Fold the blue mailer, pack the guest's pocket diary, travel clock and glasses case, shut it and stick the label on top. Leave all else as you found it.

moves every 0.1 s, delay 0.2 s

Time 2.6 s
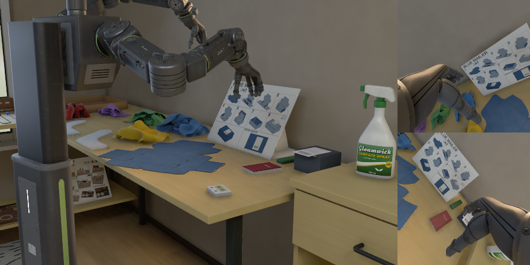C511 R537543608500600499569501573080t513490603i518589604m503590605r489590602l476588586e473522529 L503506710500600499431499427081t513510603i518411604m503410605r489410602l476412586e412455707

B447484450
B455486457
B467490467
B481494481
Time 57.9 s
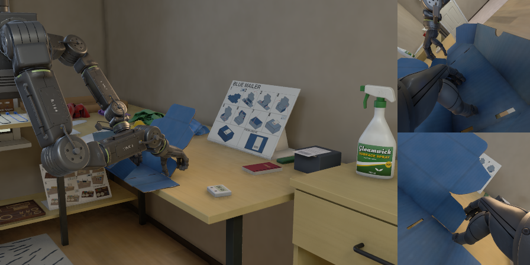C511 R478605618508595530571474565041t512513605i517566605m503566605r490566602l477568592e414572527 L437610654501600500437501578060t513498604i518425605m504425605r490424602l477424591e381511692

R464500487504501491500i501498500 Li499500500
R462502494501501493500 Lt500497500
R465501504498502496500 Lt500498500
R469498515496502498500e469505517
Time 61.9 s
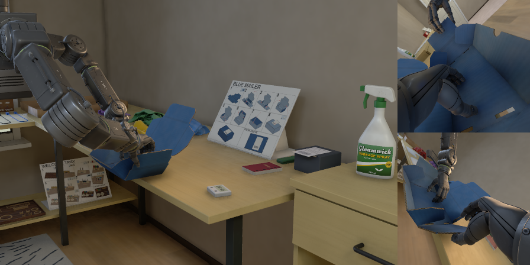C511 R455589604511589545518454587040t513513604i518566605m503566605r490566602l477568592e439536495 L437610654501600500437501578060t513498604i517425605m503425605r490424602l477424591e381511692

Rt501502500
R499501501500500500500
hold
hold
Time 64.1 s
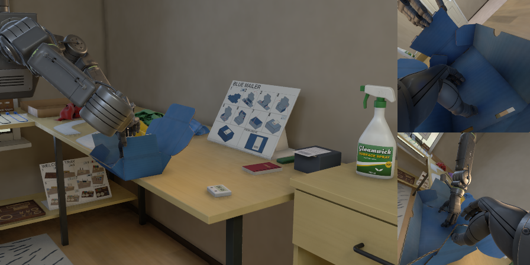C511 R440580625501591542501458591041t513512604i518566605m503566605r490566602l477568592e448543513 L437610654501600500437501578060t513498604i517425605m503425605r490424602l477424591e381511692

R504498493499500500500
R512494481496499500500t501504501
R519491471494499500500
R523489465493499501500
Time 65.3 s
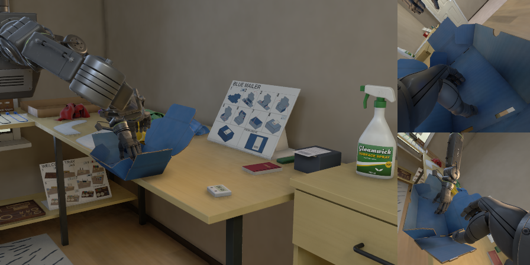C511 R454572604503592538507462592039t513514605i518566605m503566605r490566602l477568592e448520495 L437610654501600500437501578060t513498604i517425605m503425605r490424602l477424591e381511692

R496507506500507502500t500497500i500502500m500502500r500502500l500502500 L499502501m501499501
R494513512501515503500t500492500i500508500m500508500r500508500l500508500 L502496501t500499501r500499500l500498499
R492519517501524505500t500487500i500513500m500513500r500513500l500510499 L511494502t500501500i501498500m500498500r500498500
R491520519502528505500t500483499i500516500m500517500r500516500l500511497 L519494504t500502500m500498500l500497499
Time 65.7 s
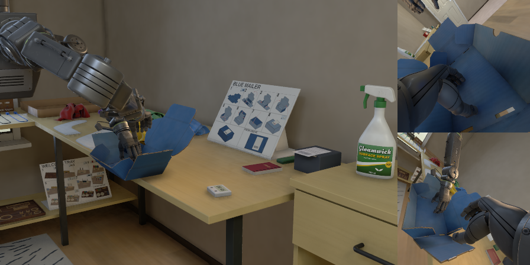C511 R454573604504592538509462592040t513513605i518566605m503566605r490567602l477568592e448521495 L437610654501600500437500578060t513497604i517425605m503425605r490424602l477424591e381511692

R490521520503531506500t500482498i500513500m500518500r500515500l500512495 L524497505i500498500m500498500
R490522520503532506500t500483495i500517495m500518496r500515497l500515492 L525498506500499500500r500499500
R491522520502532506500t500483493i500516493m500516494r500517493l500517489e462561534 L523500507
R490522520502531506500t501483490i500520488m500518489r500519489l499516487e460555538 L521500509
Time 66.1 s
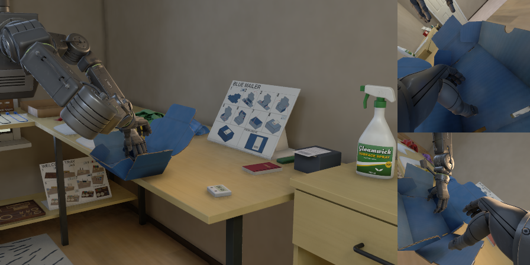C511 R451580612509592538544462581080t512493604i518585605m503587606r490586602l477583589e436547502 L444608656500600501437499578063t513498604i518423605m504423605r489423602l477422591e385510688

R491520520502528505500t500483488i500518487m500516489r500518488l498514487e462547539 L519501511
R491518517501524504500m500511491 L518501512e503510494
R494512511501516503500i500505494 L518501511e502513494
R496507505i500503497l499503496 L518501512e503515493
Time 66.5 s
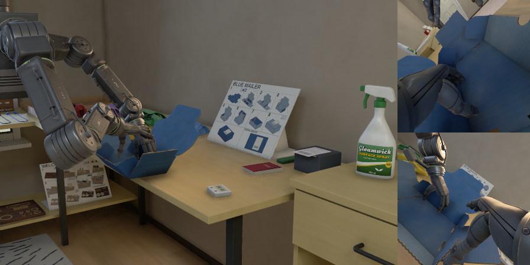C511 R448588618516592536573465559080t513472593i517606595m503607594r490608591l476601575e422564515 L452608659500600500437500578063t513498604i517422605m504422605r490422602l477421590e387514685

R498503501500502500500 L518501511e502515492
Ri500501499 L515501510e501514493
L500501505
L483501500
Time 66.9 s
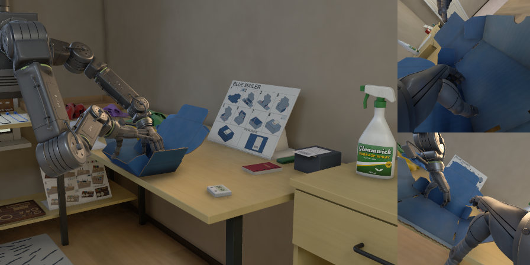C511 R447590620517592534579466551080t512469589i518610590m503610591r490611588l474604571e419567517 L458608663500600500437500578063t513498604i517422605m504422605r490422602l477421590e388520682

L471501496
L469501495
R499501500 L477501496
hold
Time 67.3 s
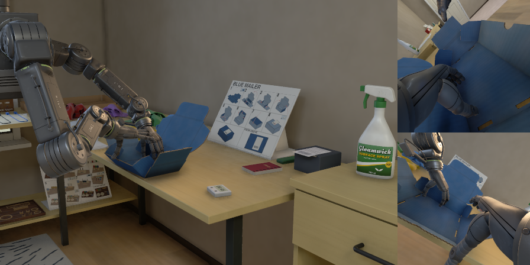C511 R447590620518592534579466551080t512469589i518610590m503610591r490611588l474604571e419567517 L453608663500600501437499577063t513498604i517422605m504422605r490422602l477421590e384517688

hold
hold
hold
hold
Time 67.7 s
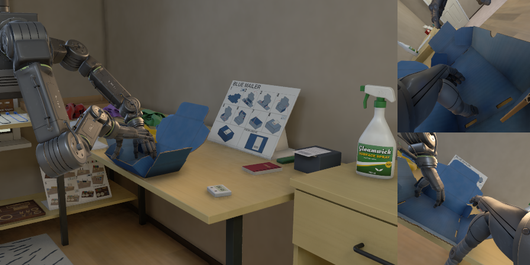C511 R447590620518592534579466551080t512469589i518610590m503610591r490611588l474605571e419567518 L449608662500600501437500577063t513498604i517422605m504422605r490422602l477421590e382515690

hold
L498500500
R499501499
L498500500
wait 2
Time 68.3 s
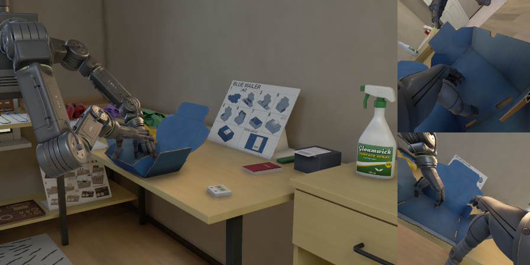C511 R447590620518592534579466551080t512469589i518610590m503610591r490611588l474605570e419567518 L449608662500600500437500577063t513498604i517422605m504422605r490422602l477421590e382515690

hold
L499503496500497500500
R501502499 L499506493500493500500
R509508499501498498500 L499509494
R519514500503497496500 L499511496
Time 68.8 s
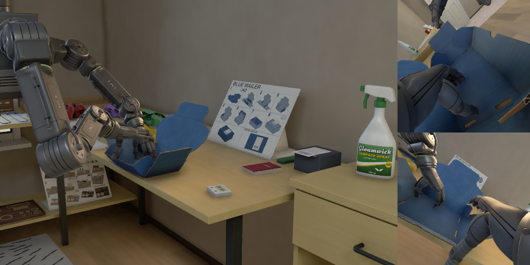C511 R447590620518592534579466551080t512469589i518610590m503610591r490611588l474605570e419567517 L449609661500600500434499575063t513498604i517422605m504422605r490422602l477421590e382515690

R527519501504495495500 L499509499
R529519503503495496500
R529514508500497499500
R527508513497498503500 L499506500
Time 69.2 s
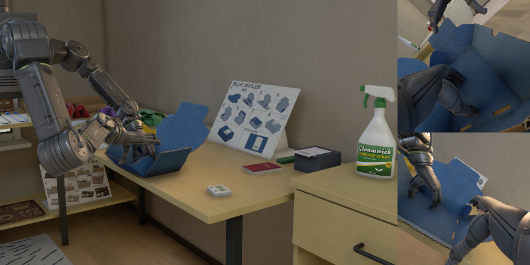C511 R455595621520590538574460554080t512469589i518610590m503610591r490611588l474605570e422565516 L449610661501600500432500573063t513499604i517422605m504423604r490422602l477421590e382517689

R525501516495499508500
R523499515493500511500t498501500 Li501500500m500498501
R520502514491501512500e531489523
R515506511490500513500t497501500 Lm501497502
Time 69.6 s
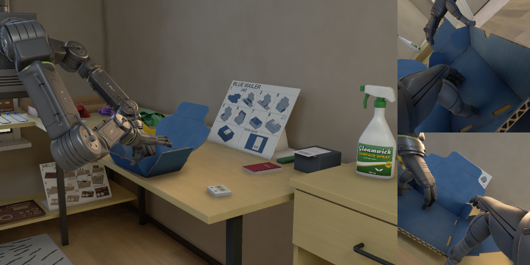C511 R464596625512594533576470557080t514468589i518610590m503611591r490611588l474605570e431563522 L449610661501600500432500573063t512499604i517422605m503424604r490422602l477421590e382517689

R508510506490500513500 L498506500501500501500
R503512502491500513500t498501501
R500510500494500508500
Lm500497502
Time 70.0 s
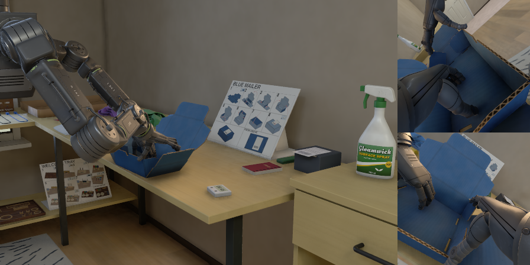C511 R467598628498597522580488559080t514468588i518610590m503611591r490611588l474605570e438560528 L449610661501600500432500573063t513499604i518422605m503423605r490422602l477421590e382517689

hold
Rt497501502 Lm500496502
hold
R499504500500499500500t498503504i500497503m500497503r500497503l501497504
R498504500500498499500t499508507i500491507m500492507r500491507l501495505
R497504499499498499500t499508508i500495504m500496504r500494505l501497504 Lm501496501
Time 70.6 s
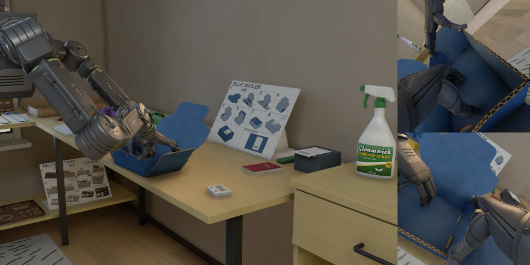C511 R467599628492598518580495560080t514469589i518610590m504610591r489611588l474605570e440559531 L449610661501600500431501573064t513499604i518422605m503423605r490422602l477421590e382517689

R496504499499498499500t499506504i500499500m500501499
R495504499498499500500t499504501
R495504499m499503497
R494503499498500501500
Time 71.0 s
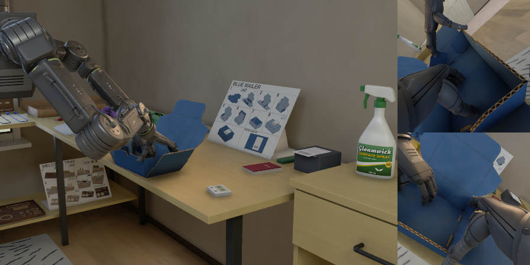C511 R466599628492598517579496562080t514472593i518605594m504607594r489606593l475601575e440559531 L449610661501600500431501573064t513499604i518422605m503423605r490422602l477421590e382517689

R494503499497500502500t499504503i500498501m499498500r501497502l501498502 Lm501495502
R494503500496500502500
R494503500496500503500
R495503501495500504500m500499501
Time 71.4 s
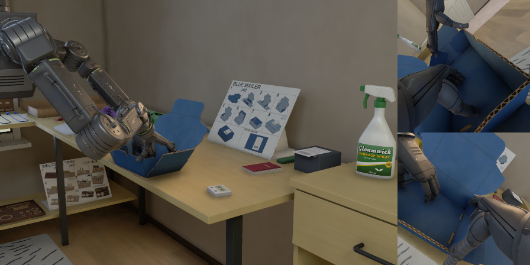C511 R465599627490599513579499562080t512473592i518605593m504608592r489605593l476600576e440559532 L449610661501600500431501573064t513499604i518422605m504423605r490422602l477421590e382516689

R496504501494500505500t501503502i500499501r501498501 Lm500494501
R497504502494499505500
R498503501496500504500m499499501r501498501l500499501
hold
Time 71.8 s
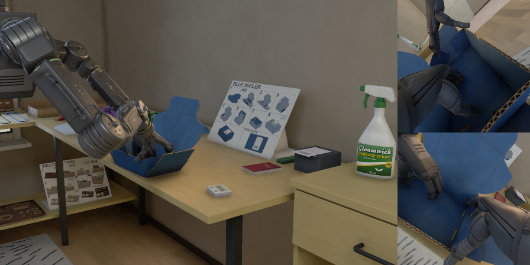C511 R463600627486599507579507561080t512475594i518604594m505606593r489604594l476599577e441559535 L449610661501600500431501573064t513499604i518422605m504423605r490422602l477421590e382516689

Rt500502501m499499501r501498501
Ri500499501
Rt500502501r501498501
R500502500
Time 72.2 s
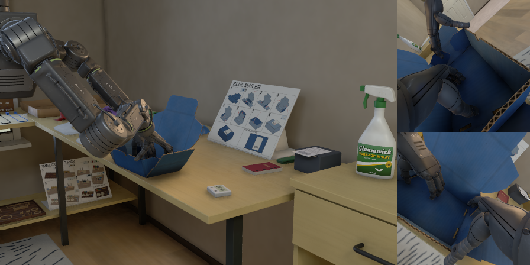C511 R463600627484599505578510561080t512477595i517603595m505606594r488603594l476598578e442559536 L449610661501600500431501573064t513499604i518422605m503423605r490422602l477421590e382516689

R499504500498499500500m499499501l500499501
R498506499496499500500r501498501
R497508498495499499500
R497510498494499499500
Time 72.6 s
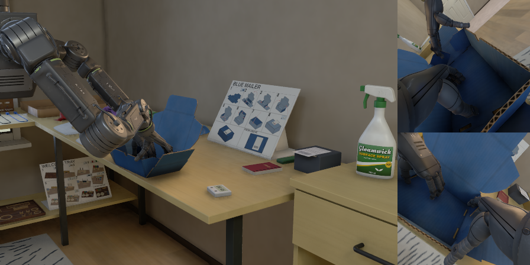C511 R462600627484599503578511562080t512477595i517602596m505605595r488602595l476598578e442559536 L449610661501600500431501573064t513499604i518422605m503423605r490422602l477421590e382516689

R497511498494499499500t500503502i500499500
R497511498493499499500
R497511499494500498500r501499501 Lm500494502
R498511499494500498500
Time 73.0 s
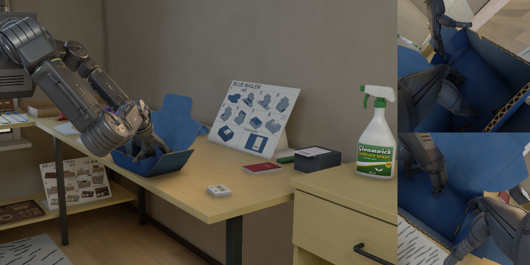C511 R461602626485599496577515562080t512474594i517602596m504605595r489601595l476597579e442559538 L448610661501600500431501573064t513499604i518422605m503422605r490422602l477421590e382517689

R499509499
hold
hold
Lm501494501
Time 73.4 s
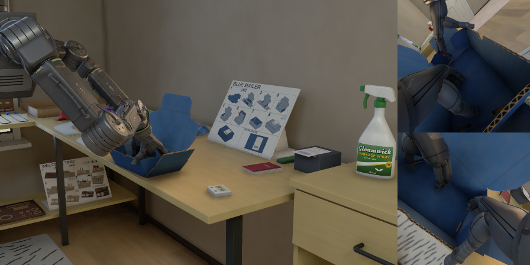C511 R460604626486598489577518561080t512477596i517601596m504605595r489601596l476597579e442559541 L448610661501600500431501573064t513499604i518422605m503422606r490422602l477421590e382517689

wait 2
R505505503
R508503506
R511502508
R512501508500500499500 Lm501494500
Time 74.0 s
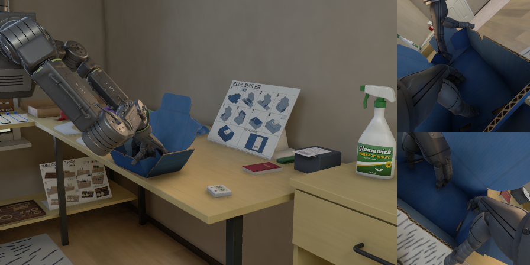C511 R461604626486598489577518561080t512477596i517601596m504605595r489601596l476597579e442559542 L448610661502600500431501573064t513499604i518422605m503422606r490422602l477421590e382517689

R509502505497499496500e510492508
R505504502493498494500e516486510
R501504500489498492500e528472514
R501505499488498492500e536459518 Lm501494501
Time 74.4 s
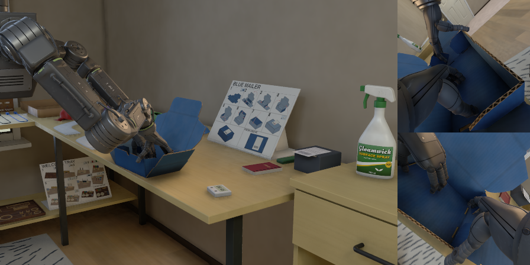C511 R464603629488598486577518561080t512477596i517601596m504604595r489600596l476597579e445556545 L449610661501600500431501573064t513499604i518422605m503422605r490422602l477421590e382516689

R502506497490499496500e530463516
R502506496493500501500e518476511
R501507496495500504500e508489508
R500507497495500505500t501504502i500498502m497497502r501498501l500498502e504494507
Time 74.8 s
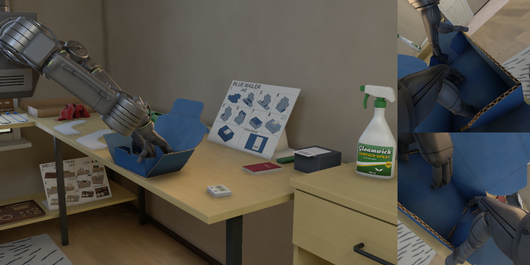C511 R464603628495596473577521560080t511478596i517601596m506605595r489600596l476597579e455545551 L449610661501600500431500573064t513499604i518422605m504422605r490422602l477421590e382516689

Re502496505 Lt499501500
R501506498r501498501 Lm500494502
R501505498
Lm500495502
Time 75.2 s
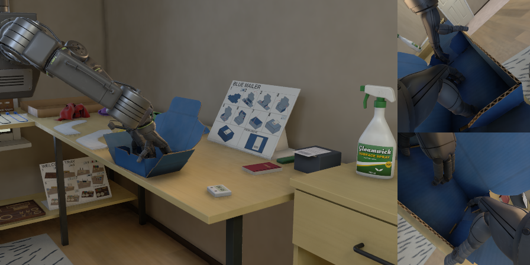C511 R464604628490594469576527559080t512478596i517600597m506605595r488598597l476596580e456543553 L448610661501600501431500573064t513498604i518422605m504422605r490422602l477421590e382516689

hold
Lt500496500i499504500m500500501r500502500l500502501
R501506498 Lt500491500i499510500m500507500r500508500l500508501
R501507498e503496502 L500505499t500487500i500513500m500512500r500512500l500512501
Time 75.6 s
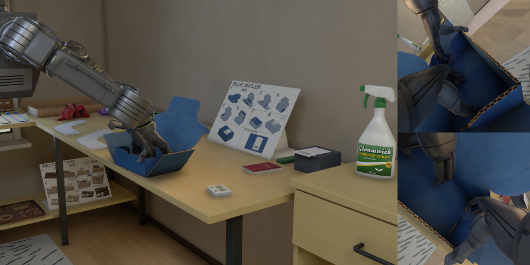C511 R464604628490594469576528559080t512480597i517599598m506605595r488598598l476595580e456543553 L448610661501600500431501573064t512499604i518423605m503422605r490422602l477421590e382516689

L500493499501500502500t500487500i500513500m500512500r500512500l500511500
L499480501500499501500t501488500i500511500m501512500r500512500l499510500
L500464503500498501500t500491500i500505500m500511500r500505500l499506500
L499456506t500498500i500503500m500505500r500505500l500504500
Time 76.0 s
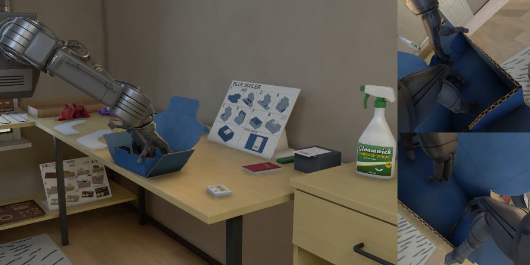C511 R464604628490594469575528559080t512480597i517599598m506604595r488598598l476595580e457542553 L449607661500600501431500573037t512486604i518438605m503434605r490436602l477435591e383513690

L498454509501500500500t500498500m500505500
L496457514501501499500t501496499i500503499m500501499
R501506498 L492469522504503496500t502483496i500509498m500505499
L488483530506506493500t500499500i500501500m500501500
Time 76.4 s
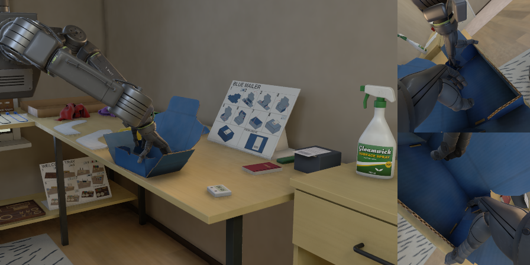C511 R464604628490594468575528559080t512480597i517599598m506604596r488598598l476595580e457542553 L448591664501600502430500572028t513481604i518441605m503440605r490441602l477439591e380499693

L485496534507508491500t500492499i500504500m500503500
L486502533507507491500t499508502i500495501m500499501
L490503522505505494500
hold
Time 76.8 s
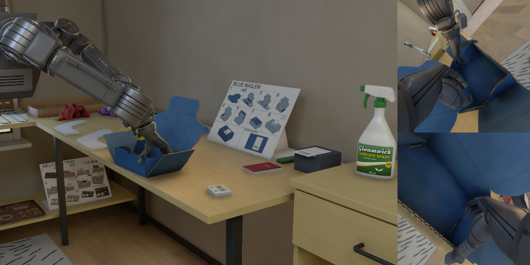C511 R464604628490594468575528559080t512481597i517599598m506604596r488598598l476595580e457542553 L443587675511599509436500577017t513474603i518445605m503443605r490441602l477439591e370496699

L499502502
Lt500501500
hold
hold
